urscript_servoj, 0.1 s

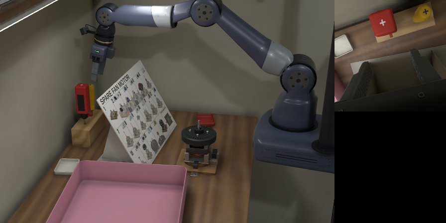R joints -7 62 29 0 76 -1, 749 85 272, 22 3 -97, 13 -99 0, 62. Torso joints 572. Base. Camera -75 1651 912, 31 -86 -41, -94 -34 0
servoj([-0.1198, 1.0785, 0.5077, 0.0068, 1.3256, -0.0125])
rq_move(112)
set_torso([0.572])
set_base([0.000, 0.000, 0.0000])

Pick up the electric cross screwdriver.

servoj([-0.1197, 1.1547, 0.4336, 0.0061, 1.2317, -0.0133])
